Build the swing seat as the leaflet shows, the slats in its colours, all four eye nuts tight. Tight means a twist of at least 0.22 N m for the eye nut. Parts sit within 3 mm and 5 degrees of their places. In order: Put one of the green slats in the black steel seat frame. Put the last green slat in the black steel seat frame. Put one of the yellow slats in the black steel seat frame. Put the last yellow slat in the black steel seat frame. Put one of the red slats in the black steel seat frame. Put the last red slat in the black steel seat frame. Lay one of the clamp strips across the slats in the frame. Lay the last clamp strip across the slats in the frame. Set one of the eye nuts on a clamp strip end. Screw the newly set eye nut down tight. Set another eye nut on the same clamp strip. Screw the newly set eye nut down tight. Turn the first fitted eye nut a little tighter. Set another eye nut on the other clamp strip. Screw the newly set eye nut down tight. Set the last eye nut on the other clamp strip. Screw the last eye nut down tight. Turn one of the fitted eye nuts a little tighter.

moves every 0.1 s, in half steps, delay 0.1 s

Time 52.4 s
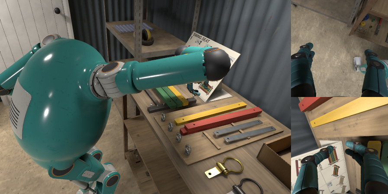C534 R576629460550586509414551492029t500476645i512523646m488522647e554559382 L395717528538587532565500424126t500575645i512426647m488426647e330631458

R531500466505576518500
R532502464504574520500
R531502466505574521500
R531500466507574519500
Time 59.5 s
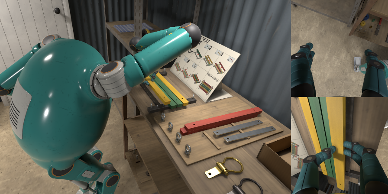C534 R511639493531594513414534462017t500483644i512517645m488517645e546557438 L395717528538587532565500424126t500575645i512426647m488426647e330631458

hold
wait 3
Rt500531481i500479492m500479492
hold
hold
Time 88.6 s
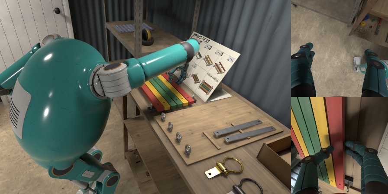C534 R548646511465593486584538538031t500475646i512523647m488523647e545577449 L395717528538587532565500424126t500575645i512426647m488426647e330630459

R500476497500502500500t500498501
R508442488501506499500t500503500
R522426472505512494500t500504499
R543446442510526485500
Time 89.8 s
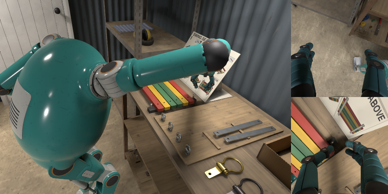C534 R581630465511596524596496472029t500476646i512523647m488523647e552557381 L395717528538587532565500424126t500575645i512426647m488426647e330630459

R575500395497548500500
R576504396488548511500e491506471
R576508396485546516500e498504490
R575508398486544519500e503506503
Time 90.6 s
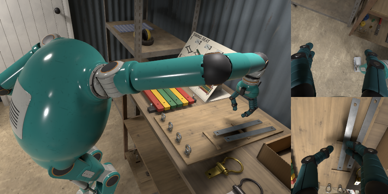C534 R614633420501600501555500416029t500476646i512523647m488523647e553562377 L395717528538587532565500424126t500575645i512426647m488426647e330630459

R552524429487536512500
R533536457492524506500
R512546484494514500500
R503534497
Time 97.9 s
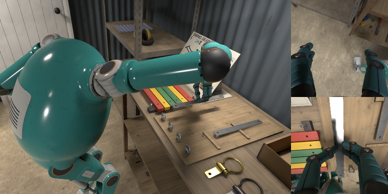C534 R563629446499600498539499408008t500488644i512513646m488513646e550554376 L395717528538587532565500424126t500575645i512426647m488426647e330630459

R408498568503498500500
R421506558e505478558
R438516546e503482554
R465528528
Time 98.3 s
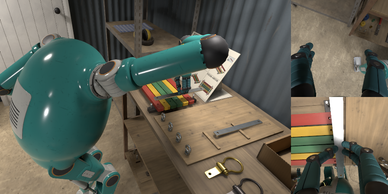C534 R545630459500600499540499408008t500488644i512513646m488513646e551550389 L395717528538587532565500424126t500575645i512426647m488426647e330631459

R489538509
R500526500
hold
hold
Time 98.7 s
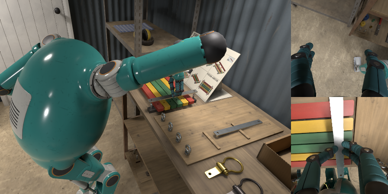C534 R542636461499600499540499408008t500488644i512513646m488513646e552551392 L395717528538587532565500424126t500575645i512426647m488426647e330631458

hold
hold
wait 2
R500500500
R501506499499500499500
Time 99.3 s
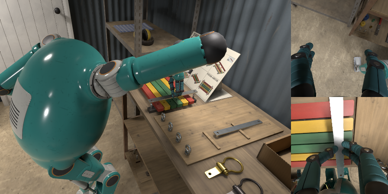C534 R542636461499600499540499408008t500488644i512513646m488513646e552551392 L395717528538587532565500424126t500575645i512426647m488426647e330631459

R501510499497498497500
R499510499
R499508499497500500500
R500508500
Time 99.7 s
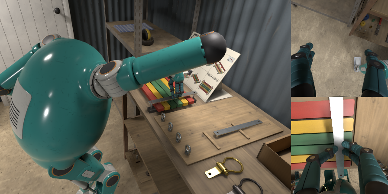C534 R542638461500600497540497409008t500488644i512513646m488513646e553552393 L395717528538587532565500424126t500575645i512426647m488426647e330631459

R500508500500500500500
R500508500
R500506500
R500506500
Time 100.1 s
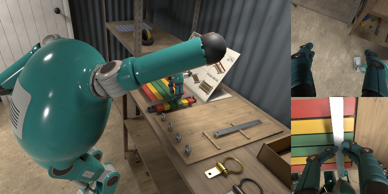C534 R542640461500600497540497409008t500488644i512513646m488513646e553553394 L395717528538587532565500424126t500575645i512426647m488426647e330631459

R500508500
R500508500
R500508500
R500508500
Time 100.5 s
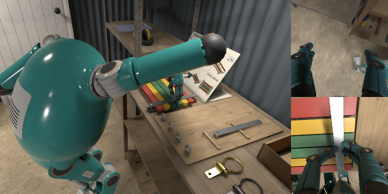C534 R542642461500600497540497409008t500488644i512513646m488513646e554553395 L395717528538587532565500424126t500575645i512426647m488426647e330631459

R500498500
hold
hold
hold
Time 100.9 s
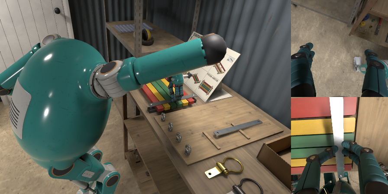C534 R542642461500600497540497409008t500488644i512513646m488513646e554554395 L395717528538587532565500424126t500575645i512426647m488426647e330631459

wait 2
R500500500
Rt500512494i500490496m500490496
Rt500500499i500500499m500500499
Rt500490501i500508500m500508500
Rt500488502i500510501m500510501
Rt500489501i500509501m500509501
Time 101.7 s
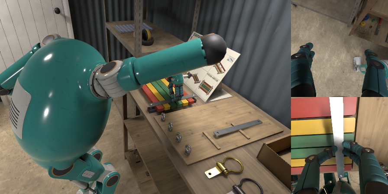C534 R542642461500600497540497409021t500481645i512519646m488519646e554554395 L395717528538587532565500424126t500575645i512426647m488426647e330631459

hold
Rt500498500
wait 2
R500498500
hold
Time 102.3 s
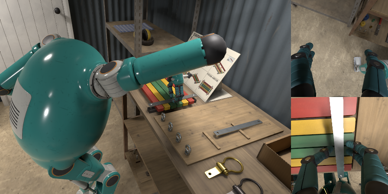C534 R542642461500600497540497409031t500475645i512523647m488523647e554554395 L395717528538587532565500424126t500575645i512426647m488426647e330631459

R500496500
R500492500
R501486499
R515468489501500496500
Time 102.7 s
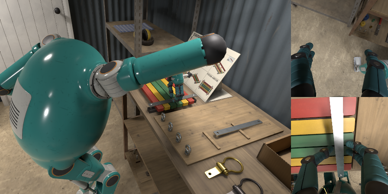C534 R542641461500600497540497409031t500475645i512523647m488523647e553553394 L395717528538587532565500424126t500575645i512426647m488426647e330631459

R534448477504500493500
R563454459508500485500
R589474442509500478500
R602488433508500475500e481522410
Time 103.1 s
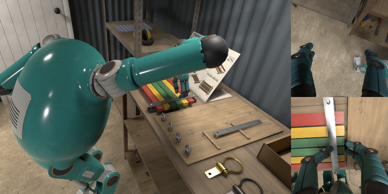C534 R552632455509600502540498408031t500475645i512523647m488523647e551554379 L395717528538587532565500424126t500575645i512426647m488426647e330630459

R604490432508500475500e477526415
R604492432505500483500e477526429
R606498431501500493500
R607502434496498507500
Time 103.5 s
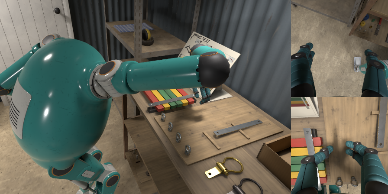C534 R576630441523597507540497408031t500475645i512523647m488523647e546560363 L395717528538587532565500424126t500575645i512426647m488426647e330630459

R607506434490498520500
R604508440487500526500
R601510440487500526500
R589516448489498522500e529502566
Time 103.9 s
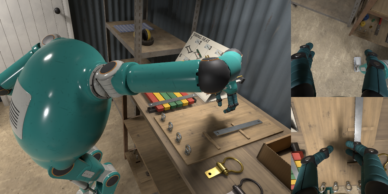C534 R599631427507600501541498409031t500475645i512523647m488523647e550561370 L395717528538587532565500424126t500575645i512426647m488426647e330631459

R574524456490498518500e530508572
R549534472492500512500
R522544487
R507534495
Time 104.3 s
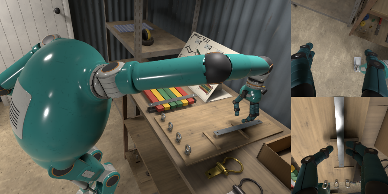C534 R612638419494600494542497409031t500475645i512523647m488523647e555564381 L395717528538587532565500424126t500575645i512426647m488426647e330631459

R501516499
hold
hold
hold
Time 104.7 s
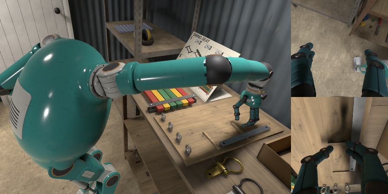C534 R613641419495600494542497409031t500475645i512523647m488523647e555565381 L395717528538587532565500424126t500575645i512426647m488426647e330631459

hold
hold
R503476484501498499500t500505500i500495500m500495500
R506456466501498496500
R509466444504498493500t500505500i500495500m500495500
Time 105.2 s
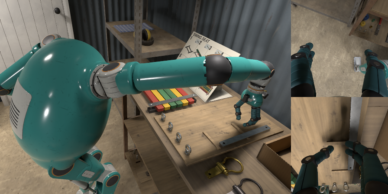C534 R614637415497600495542497410024t500479645i512520647m488520647e554563378 L395717528538587532565500424126t500575645i512426647m488426647e330631459

R510494434504498493500t500505498i500496499m500496499
R509522454502500494500t500501500i500499500m500499500
R503538484
R500528500
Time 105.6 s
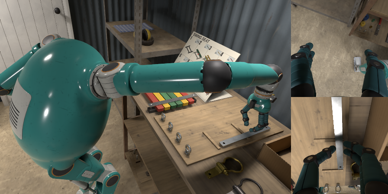C534 R615640406501600497543497410019t500482645i512518646m488518646e551565371 L395717528538587532565500424126t500575645i512426647m488426647e330631458

hold
hold
R500500500
hold
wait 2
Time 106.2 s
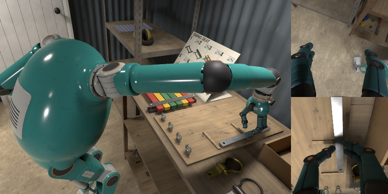C534 R615641406501600497543497410019t500481645i512518646m488518646e552565371 L395717528538587532565500424126t500575645i512426647m488426647e330631459

R500502500
R500508500
R500510500
R499512501503498500500
R499512501
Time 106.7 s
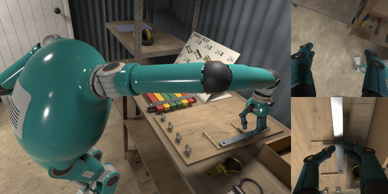C534 R615643407501600498543498410019t500481645i512518646m488518646e552566371 L395717528538587532565500424126t500575645i512426647m488426647e330631459

R500510500500500500500
R500510500
R500512500
R500512500
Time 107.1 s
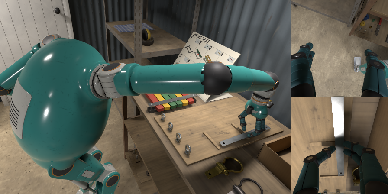C534 R615645407501600498543498410019t500481645i512518646m488518646e552566371 L395717528538587532565500424126t500575645i512426647m488426647e330631459

R500510500
R500508500
R500508500
R500510500
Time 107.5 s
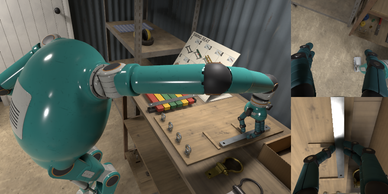C534 R615647407501600498543498410020t500481645i512518646m488518646e552567372 L395717528538587532565500424126t500575645i512426647m488426647e330631459

R500510500
R500500500
Ri500499500m500499500
hold
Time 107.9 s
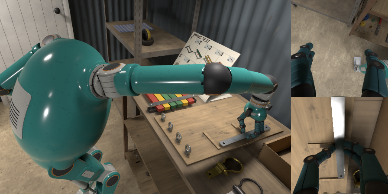C534 R615647407501600498543498410020t500481645i512518646m488518646e552567372 L395717528538587532565500424126t500575645i512426647m488426647e330631459

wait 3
R500502500t500505500
R500504500
Rt500502500
Rt500504498i500495499m500495499
hold
Rt500505498i500494498m500494498
R500504500
hold
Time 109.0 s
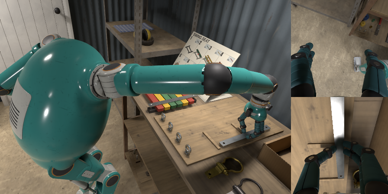C534 R615647407501600498543498410013t500486644i512515646m488515646e552567372 L395717528538587532565500424126t500575645i512426647m488426647e330631459

hold
Rt500504499
hold
Rt500505498i500495499m500495499
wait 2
Rt500506498i500494498m500494498
R500504500
Rt500507497i500492498m500492498
Rt500508496i500492497m500492497
hold
Rt500510496i500491497m500491497
hold
Rt500512495i500489496m500489496
hold
Rt500513493i500488495m500488495
hold
R499504501t500515493i500487495m500487495
R499502501
R500492500
R500484500
